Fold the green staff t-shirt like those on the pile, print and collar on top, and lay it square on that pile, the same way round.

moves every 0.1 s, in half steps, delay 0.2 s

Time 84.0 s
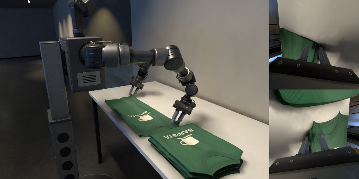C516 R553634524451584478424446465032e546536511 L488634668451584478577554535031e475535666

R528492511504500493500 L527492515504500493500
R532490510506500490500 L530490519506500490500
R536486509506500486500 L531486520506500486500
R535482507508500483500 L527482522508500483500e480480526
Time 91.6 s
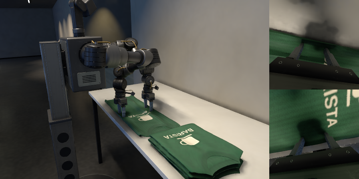C516 R473638572500600499542499409069e523541553 L520638594500600500542500409069e492529632

hold
hold
hold
hold
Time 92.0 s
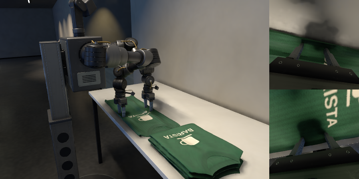C516 R473638572500600499542499409069e523541553 L520638594500600500542500409069e492528632

hold
R500502500 L500504500
R500504500
L500506500
hold
R500504500
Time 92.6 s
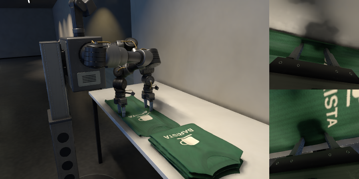C516 R473638572500600499542499409069e523541553 L520638594500600500542500409069e492528631

R500504500500500500494 L500506500500500500493
hold
hold
R500506500
hold
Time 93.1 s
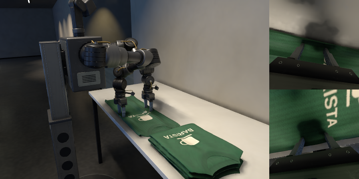C516 R473638573501600500542500409064e523541553 L520638594500600500542500409063e492528631

R500504500
R500504500500500500492 L498506501500500500493
hold
hold
